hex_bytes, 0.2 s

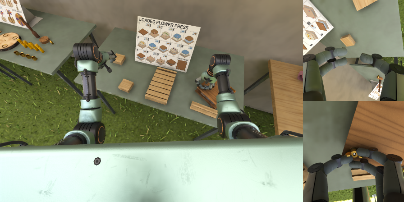R 334 681 440, 0 100 1, 87 0 -50, 0, tips 0 -10 130, 12 14 133, -12 -2 127. L -251 526 509, -1 82 58, -80 34 -49, 24, tips 0 22 129, 12 -20 131, -12 -20 130. Base. Camera 742, 0 89 45, 100 0 0

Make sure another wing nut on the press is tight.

76D83E7FE7EA7F16FFFFA800800800800800800800800800800800800800800800CDF800800800800800800800800800800800800
